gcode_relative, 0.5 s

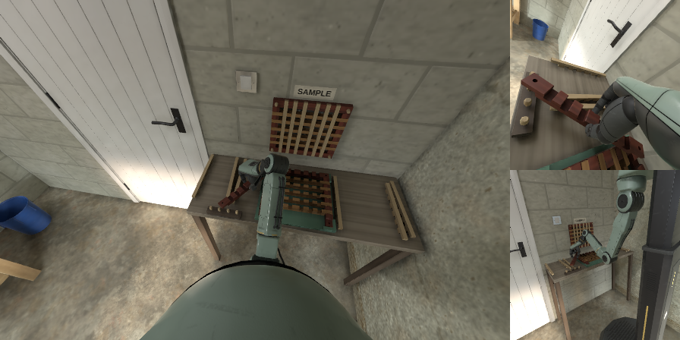R 637 45 89, 4 3 -100, 72 69 5, 12, tips 19 35 148, 20 79 149, 9 54 76, -13 52 68. Base. Head 1 49. Camera 108 1 796, 65 1 -76, 2 -100 0

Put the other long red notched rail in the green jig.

G91 G1 X-67.1 Y-106.0 Z0.5 A0.3 B-0.2 C-26.3 S0.0
